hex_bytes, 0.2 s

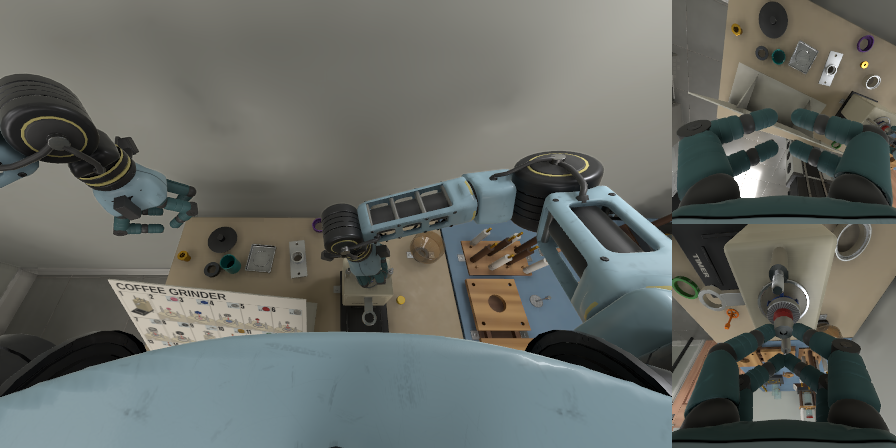R 98 577 183, 40 92 -3, 6 0 100, 14, tips 18 -15 130, 19 15 131, -19 5 127, -19 -4 127. L -298 397 215, 0 100 0, 94 0 34, 11, tips 19 14 109, 19 -13 109, -19 -13 109, -19 13 109. Base. Head 0 62. Camera 1524, 0 88 47, 100 0 0

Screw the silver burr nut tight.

8157B9806A1B8A4CD9FFF800800800800800800800800800800800800804801801800800800E75800800800800800800800800800800800800800800800800800
